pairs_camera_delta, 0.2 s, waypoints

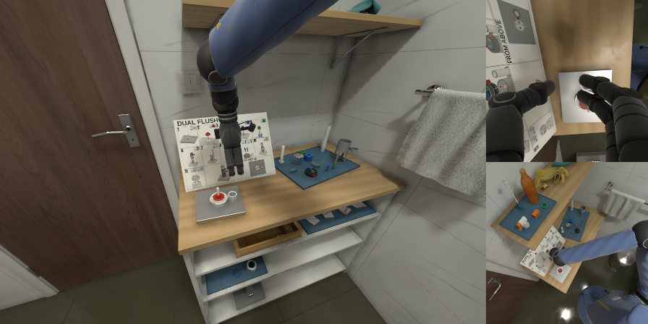R -28 15 607, 10 82 56, 12 55 -82, 36, tips 0 -30 176, 15 29 178, -15 29 178. Base. Head 16 31. Camera 460, 0 -86 -51

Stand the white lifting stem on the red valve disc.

position x=+10 y=-9 z=+8 rotation rx=+2.4 ry=-6.1 rz=-6.4 thumb thumb_x=+0 thumb_y=+0 thumb_z=+1 index index_x=+0 index_y=-1 index_z=+1 middle middle_x=+0 middle_y=+0 middle_z=+0 | base forward=+0 left=+0 turn_left=+0.0
